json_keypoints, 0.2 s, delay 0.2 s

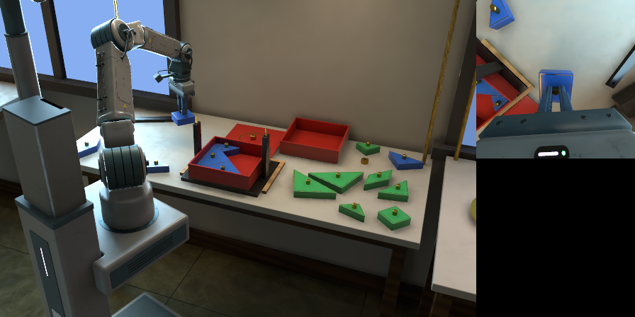R 556 276 135, 0 0 -100, 29 96 0, 13. Base. Camera -656 -989 939, 67 55 -50, 64 -77 0
{"arm": {"points": [556.8, 276.3, 254.9, 551.6, 260.7, 134.9, 561.1, 292.1, 134.9]}, "base": [0.0, 0.0, 0.000]}

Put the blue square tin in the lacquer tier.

{"arm": {"points": [568.3, 158.0, 258.0, 565.2, 147.9, 138.1, 571.5, 166.9, 138.0]}}
